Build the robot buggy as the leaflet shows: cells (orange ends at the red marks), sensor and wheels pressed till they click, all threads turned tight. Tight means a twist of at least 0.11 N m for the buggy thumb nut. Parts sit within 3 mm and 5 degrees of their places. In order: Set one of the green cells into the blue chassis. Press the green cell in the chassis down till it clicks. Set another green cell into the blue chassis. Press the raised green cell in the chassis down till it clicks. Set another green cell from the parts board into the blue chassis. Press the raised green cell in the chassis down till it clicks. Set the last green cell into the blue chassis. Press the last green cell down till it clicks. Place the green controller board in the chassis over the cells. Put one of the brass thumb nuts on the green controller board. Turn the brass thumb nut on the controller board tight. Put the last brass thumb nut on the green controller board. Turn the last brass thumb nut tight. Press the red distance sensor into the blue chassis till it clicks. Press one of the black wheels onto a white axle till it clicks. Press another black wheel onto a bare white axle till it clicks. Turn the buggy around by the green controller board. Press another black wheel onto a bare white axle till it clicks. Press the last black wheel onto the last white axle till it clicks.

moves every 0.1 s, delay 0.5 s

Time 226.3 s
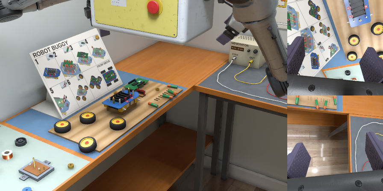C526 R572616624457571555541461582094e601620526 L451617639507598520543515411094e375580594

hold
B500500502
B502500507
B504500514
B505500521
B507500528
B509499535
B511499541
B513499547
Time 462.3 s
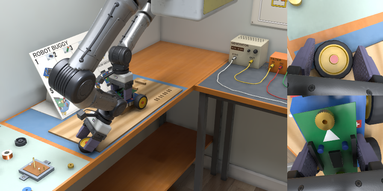C526 R470688634500600500426500568062e510598690 L439697555440577478453488588063e445612504

L521497521511476487500
L521497522512476488500
L522497523514476489500
L521497523515476491500
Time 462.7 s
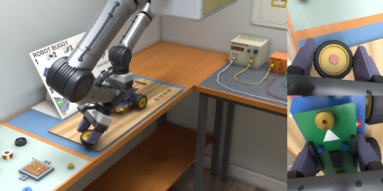C526 R470688634500600500426500568062e510598690 L442690558450583475442488580063e444610503

L520497523516476492500
L520496525517476494500
L519495525517476495500
L519495524518477497500
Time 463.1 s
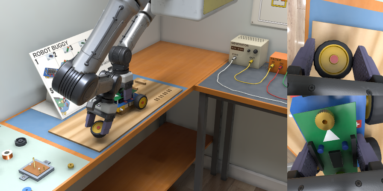C526 R470688634500600500426500568062e510598690 L452689567476594476416492554063e447614504

L518495524518477499500
L518496525518477500500e525509495
L517495525518476502500
L516494525518476504500
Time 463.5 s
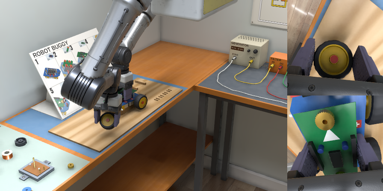C526 R470688634500600500426500568062e510598690 L460687577493600493402494519063e453617503

L516494524517477505500
L515494524517477507500
L515494523516477509500
L514495521514478510500
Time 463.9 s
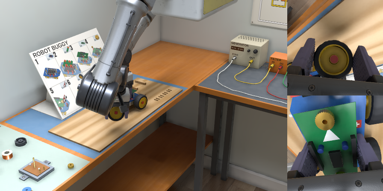C526 R470688634500600500426500568062e510598690 L468685587494598517401497483063e463620500

L509498519511482509500
L503502516507488506500
L499504511503493504500
L498502505
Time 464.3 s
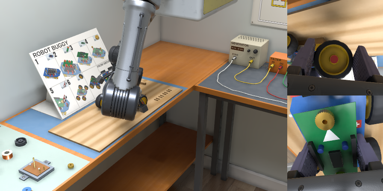C526 R470688634500600500426500568062e510598690 L475683598478590537413499450063e481626500

hold
hold
hold
L500509500501500500500
